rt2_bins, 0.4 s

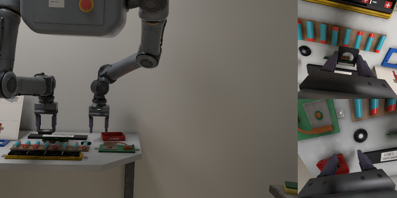R 443 19 57, 1 0 -100, -17 99 0, 61. L 321 231 76, 0 0 -100, -17 99 0, 57. Base. Camera -1198 -365 460, 99 9 -14, 10 -99 5

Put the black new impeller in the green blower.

0 93 156 120 128 128 128 89 128 128 128 128 128 128 126 128 128 128
